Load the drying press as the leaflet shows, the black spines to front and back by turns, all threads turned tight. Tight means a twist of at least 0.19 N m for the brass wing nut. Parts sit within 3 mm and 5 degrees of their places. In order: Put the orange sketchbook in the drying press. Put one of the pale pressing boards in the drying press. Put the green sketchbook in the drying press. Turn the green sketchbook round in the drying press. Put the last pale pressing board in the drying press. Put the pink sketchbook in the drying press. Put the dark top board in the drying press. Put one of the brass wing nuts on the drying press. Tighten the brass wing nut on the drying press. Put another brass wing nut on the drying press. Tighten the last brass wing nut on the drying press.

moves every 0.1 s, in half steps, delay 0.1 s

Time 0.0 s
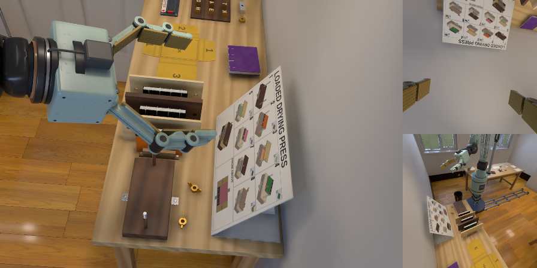C553 R509617363589535529477480595176e371498296

hold
B500503500
B500511500
B500523500
B501534500
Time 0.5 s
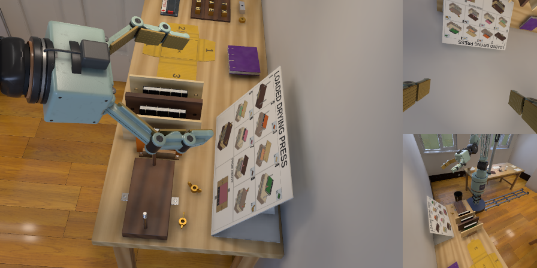C553 R505617363589535529477480595176e366498296

B501544500
B500552500
B501558500
B501561500
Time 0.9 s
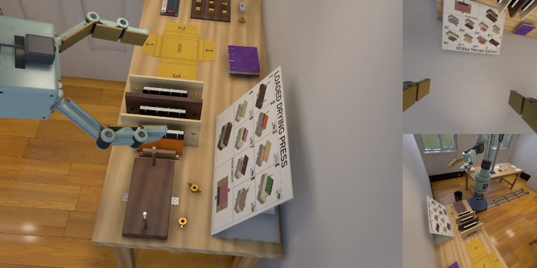C553 R483617364589535529477480595176e345498297

B501562500
B501562500
B501559500
B501554500
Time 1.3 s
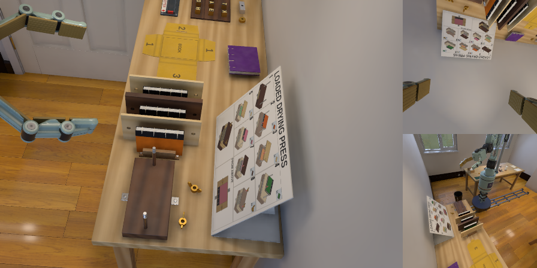C553 R453617366589534529477480595176e318498298

B500547500
B500539500
B501529500
B501517500
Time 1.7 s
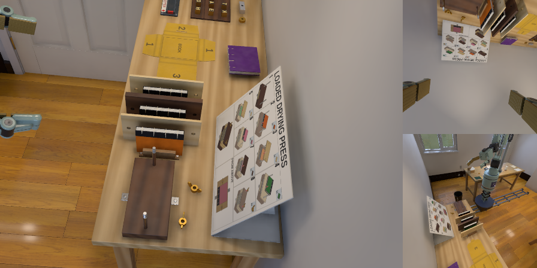C553 R438617367589534529477480595176e301498299

hold
hold
hold
hold
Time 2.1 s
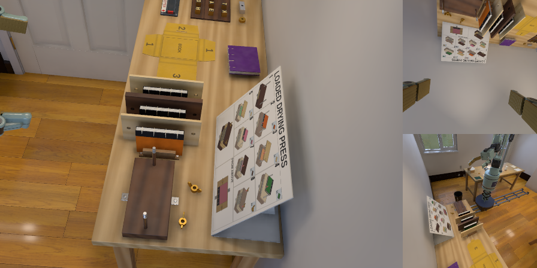C553 R438617366589535529477480595176e300498299

hold
hold
R500500500530512509500
R500500500561524519500
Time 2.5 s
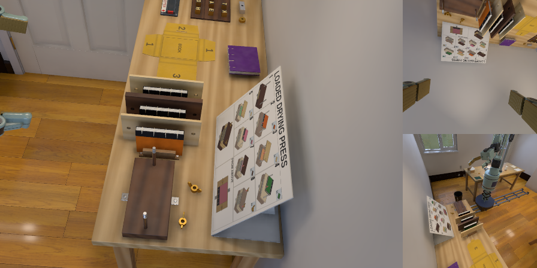C553 R438617366589535529481471594176e299498299

R500500500572528524500
R500500500572528524500
R500500500571526523500
R500500500571526523500
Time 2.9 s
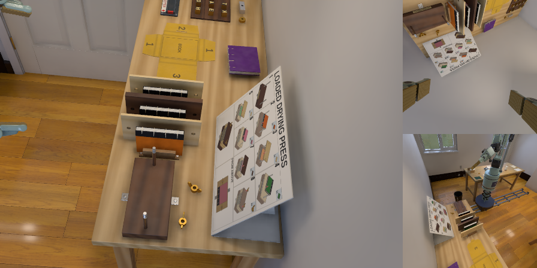C553 R438617367589535529508425566176e299498299

R500500500571528523500
R500500500571528523500
R500500500571528523500
R501500498571526523500
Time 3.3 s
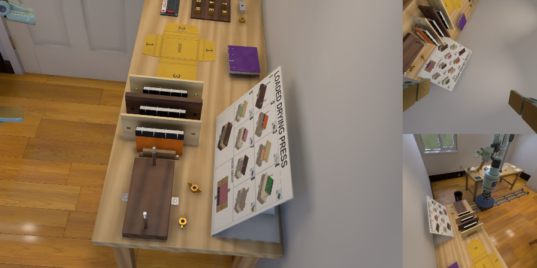C553 R438617366589535529532406514176e299498299

R499500502571526523500
R500502500571528523500
R500500500571528523500
R500500500571526523500
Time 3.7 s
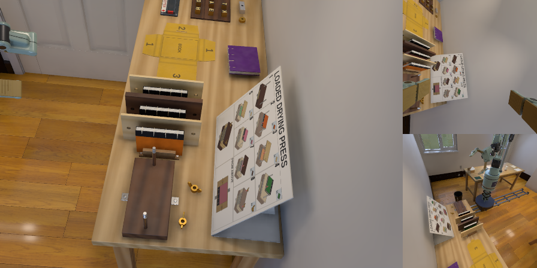C553 R438617367589535529544421458176e299498299

R500500500571526523500
R500500500571528523500
R500500500571528523500
R500500500571526523500
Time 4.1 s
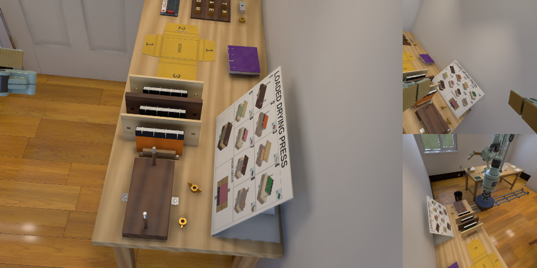C553 R438617367589535529541464416176e299498299

R502502501564524522500
R508510505540518516500
R516520508515512510500
R526532514508512514500
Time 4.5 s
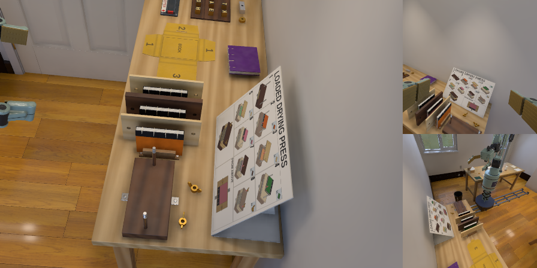C553 R439619367589536528530498405176e302498301

R533540516509516520500
R533540516511520524500
R528536515513522525500
R522530514513522527500
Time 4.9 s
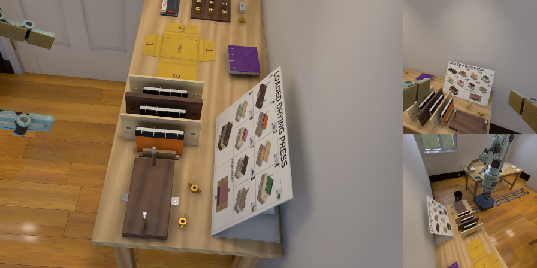C553 R446628371585548519516510402176e309501307

R519528514512520526500
R519526512511520524500
R519528512512518522500
R519528512512518522496
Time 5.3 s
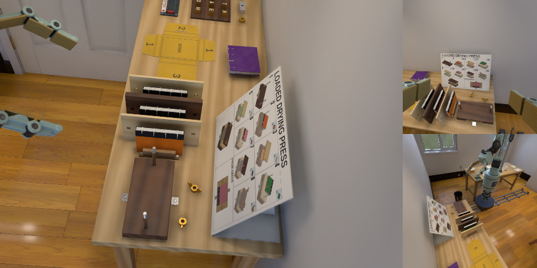C553 R451634374578562511498521402176e314503312

R518524509512516519500
R519524512512516519494
R519524512512516519500
R519526512512516519500
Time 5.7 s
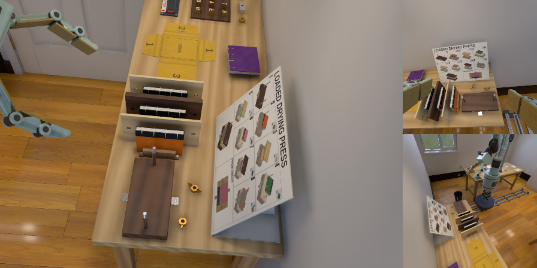C553 R455639376569572508482527405170e321505316

R519528512512516519500
R520528510512518522500
R520530513512518522497
R523532517514520523500
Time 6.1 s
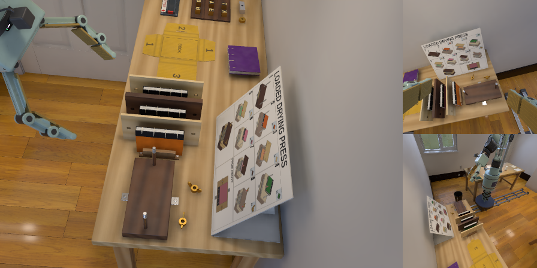C553 R459645379558581505465531412167e330509320

R523536517515522526500
R525538516516522527500
R525538516516522527496
R523536517516522527500
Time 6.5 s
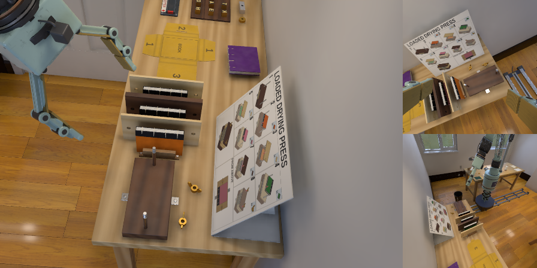C553 R464653382542591506444531423163e343515324

R524536518516520527500
R525536516517520525500
R523536517517522525497
R521536516517522525500
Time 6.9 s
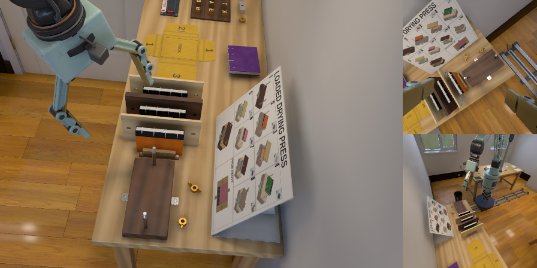C553 R469660386525596511427526437160e357524327

R522534514516522527500
R522536514516522527500
R524536515517522525500
R522536514517522525500
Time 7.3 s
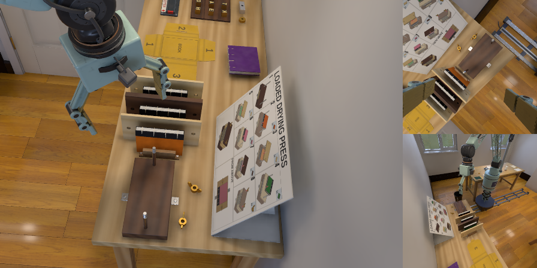C553 R474668390508598519413516453160e371534328

R522538514517522525500
R524544518517520525500
R525544516515518521500
R520538513510512514500
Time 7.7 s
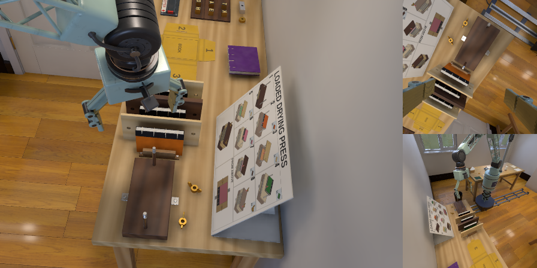C553 R479677393493596529405503469160e385546328

R512526507507506507500
R505510503
hold
hold
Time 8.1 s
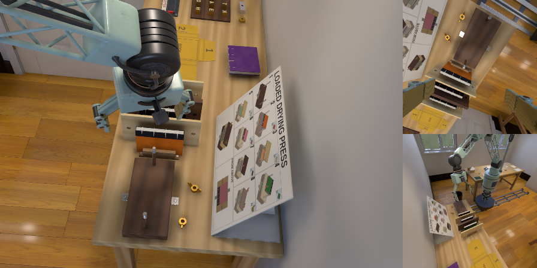C553 R481680394491594532404500471160e389550328

hold
R502510501503502499500
R505522503504506500500
R512542507512510503500
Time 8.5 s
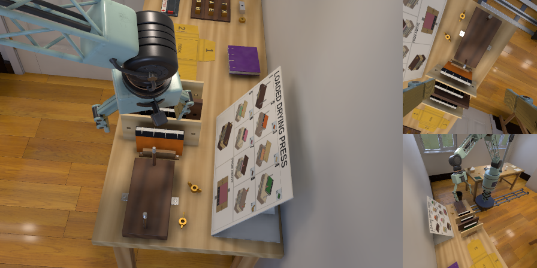C553 R481682394492594533404501473160e389550328

R514558511519514503500
R519572512524520503500
R518574513527522503500
R519578514529522502500
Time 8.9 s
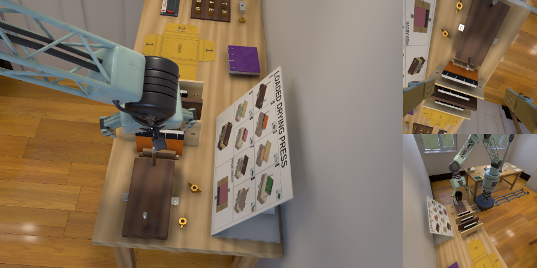C553 R484696397494588548401501486160e396557325

R520576513529522502500
R520570513525522502500
R516560515522520502500
R510542514516514501500
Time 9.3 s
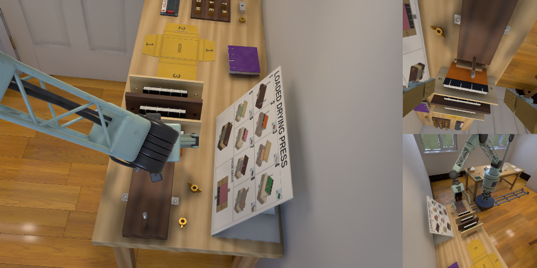C553 R488711401500578563400500500160e404566322

R507528507510510499500
R501512506
hold
hold
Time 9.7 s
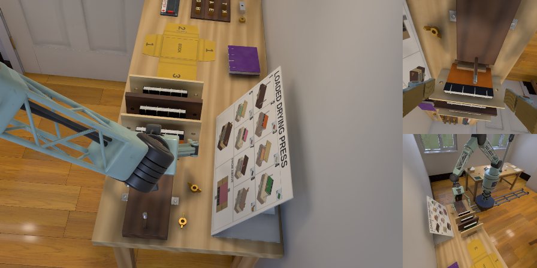C553 R489715402503575567400500505160e406568322

hold
R500506507
R502514515
R503528525
R503538533
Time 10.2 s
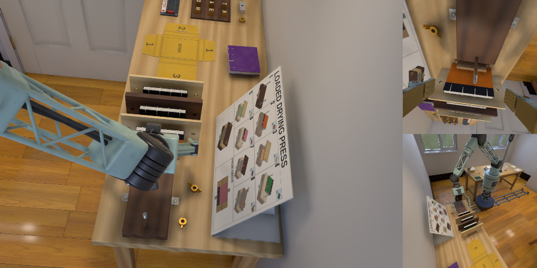C553 R489718405503575566400500505160e407571324

R502538534503500499500
R501530529
R501518517501500498500
R501510510
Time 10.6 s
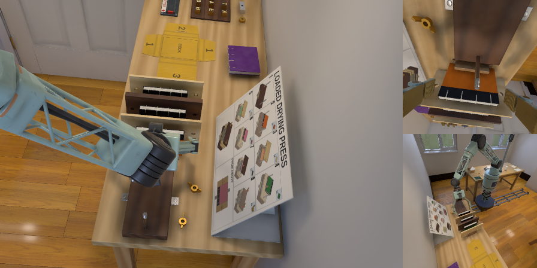C553 R490724411503574567400500504160e410577328

hold
R500502500
hold
R500500500500500500468
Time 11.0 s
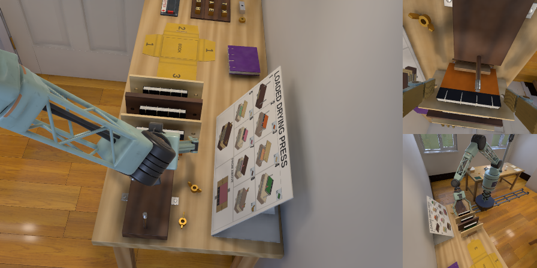C553 R490725412503574567400500504160e410577329

hold
hold
hold
hold
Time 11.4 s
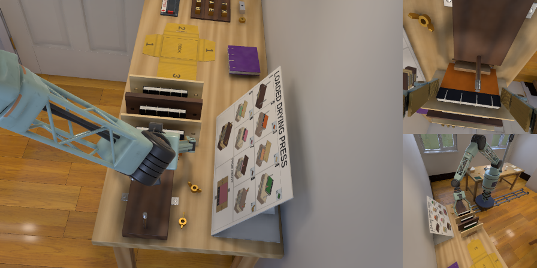C553 R490725412503574567400500504139e410577329

hold
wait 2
R502486501
R502468501
R498436499499500497500
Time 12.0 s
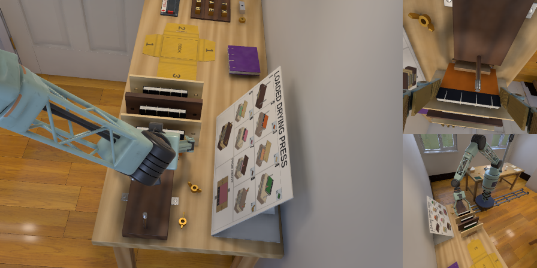C553 R490723412503574567400500504139e409575328

R498414496498498492500
R496404491493494484500
R496410488489492476500
R494424487487492473500
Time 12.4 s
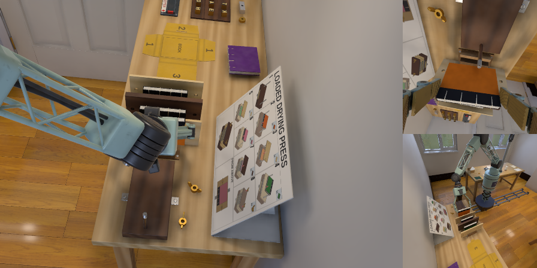C553 R489706410509575565400510502139e398560326

R493438484483490470500
R493452484481488469500
R493460484481488469500
R493466481480488471500
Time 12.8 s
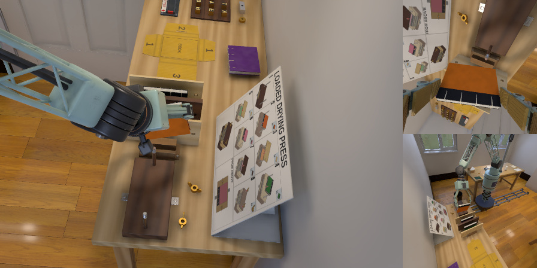C553 R488693407522579558406532492139e386547326

R493470481478488472500
R492474479478486472500
R492478476477486473500
R492486476477488473500
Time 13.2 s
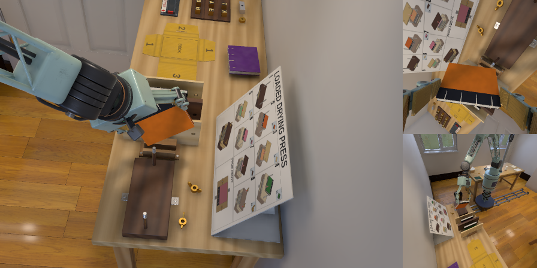C553 R487686402536581547418551475139e377538327

R491490477475488475500
R492496476473486476500
R489500472474486477500
R488510474473486479500
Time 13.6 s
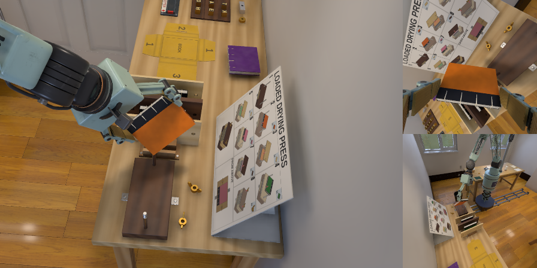C553 R485684397545581538430558459139e370533329

R489514472472486477500
R488520471471486479500
R488526471472486480500
R486536470471484482500
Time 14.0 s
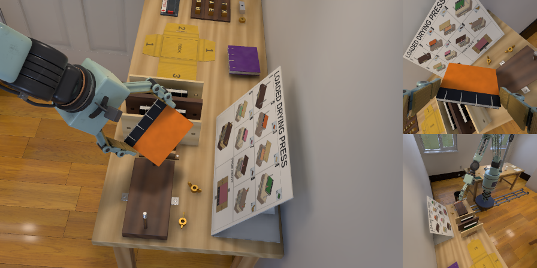C553 R483687391554580527445558440139e367532332

R488538471468484483500
R492538476470486484500
R485546472468486487500
R492544476469484485500
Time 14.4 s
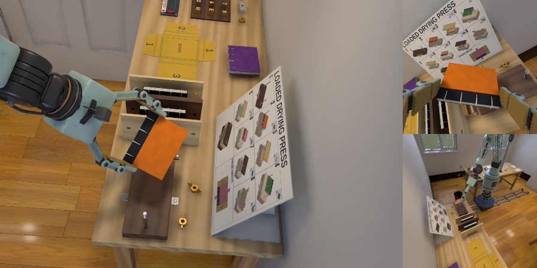C553 R481694386562577518461549422139e368535337

R491546477469484485500
R492546479468484487500
R493548481468484487500
R493552481467484489500
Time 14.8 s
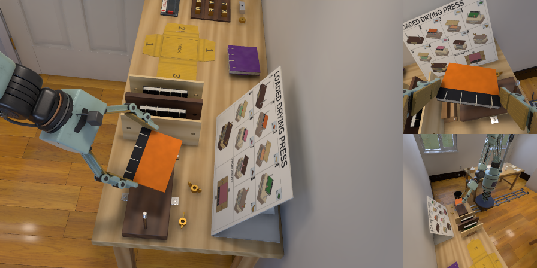C553 R479705381568573508479530407139e372541343

R493552484467484489500
R493560484469484490500
R493568484470486491500
R496570488475488494500
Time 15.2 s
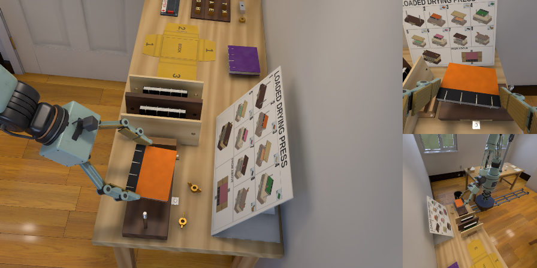C553 R478716378573569501491511401139e378551351

R495562492482492498500
R496544495491496499500
R497522498
R498508499500500500500
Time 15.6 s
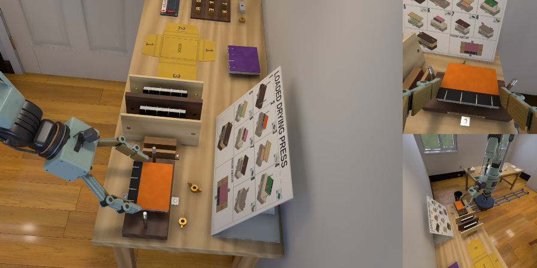C553 R477727376574567498497500400139e383560356

hold
hold
hold
R500508500
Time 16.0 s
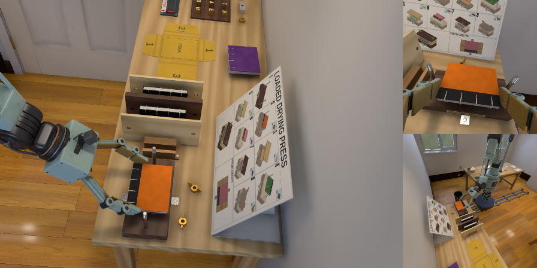C553 R477728376574567498496500400139e383560356

R500520500
R499530502
R499534502
R500526500
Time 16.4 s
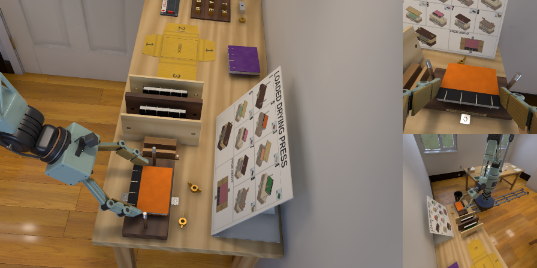C553 R477733376574567498496500400139e386564358

R500512500
R498502499
R498502499499500502515
hold
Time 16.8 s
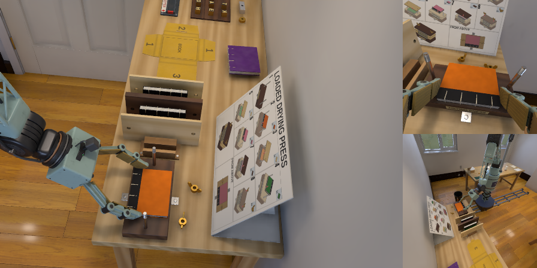C553 R477735376574567497496500400139e386566359

hold
hold
hold
hold
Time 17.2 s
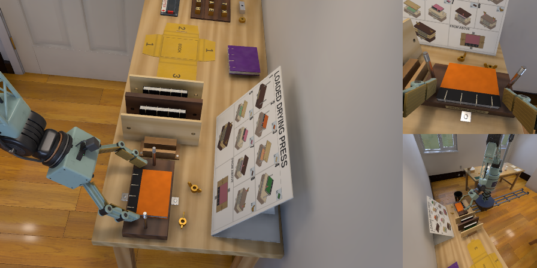C553 R477735376574567497496500400154e386566359

R494490501
R485476502
R472452506
R466436516500500500485
R469430535501502503500
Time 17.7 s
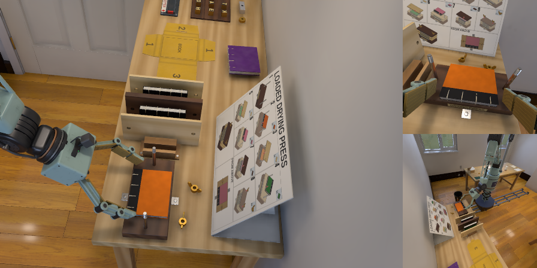C553 R473728377574567498497500400154e380558358

R480434554498502506460
R495442575497502508460
R504452588500500507460
R513462596500500507460
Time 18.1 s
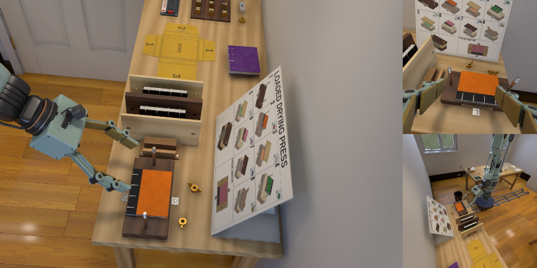C553 R470715390572570497496499400108e369549361

R519468594502500508460
R524476598503500507460
R527482595501498506460
R531490590501498506466
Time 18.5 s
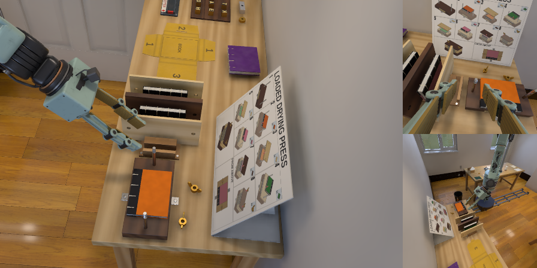C553 R474709410567574496495499400051e366552367

R531496579504498505500
R527502555
R520504532504498500500
R510502511503498499500
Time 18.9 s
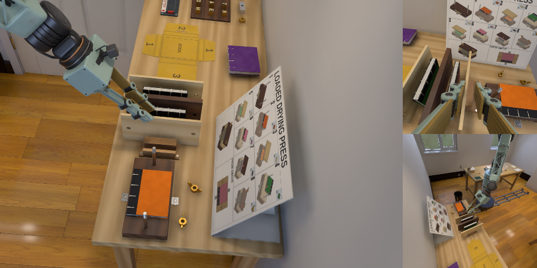C553 R479708425564577496495499400024e368558372

hold
hold
hold
hold
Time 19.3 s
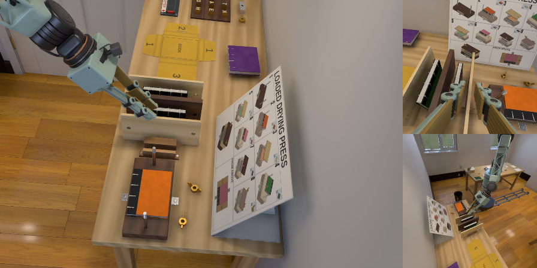C553 R480709426564577497496500400024e368558372

hold
R503500499
R504500498
hold
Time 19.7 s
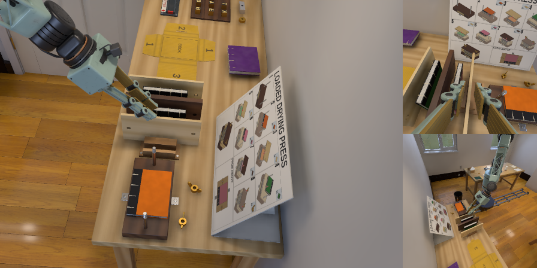C553 R481709426564577498496500400024e368558372

hold
hold
R509512501
R519524500
R531538500
